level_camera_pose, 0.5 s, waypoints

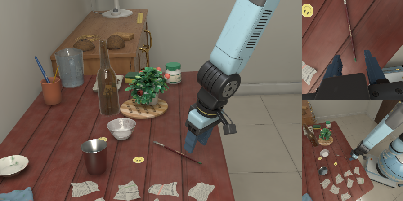R 94 570 982, -23 94 25, 72 0 69, 47. Camera 634, -2 40 91, 100 5 0
R524643496477594525572500569047

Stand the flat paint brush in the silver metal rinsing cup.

R518651502477594524573500569030
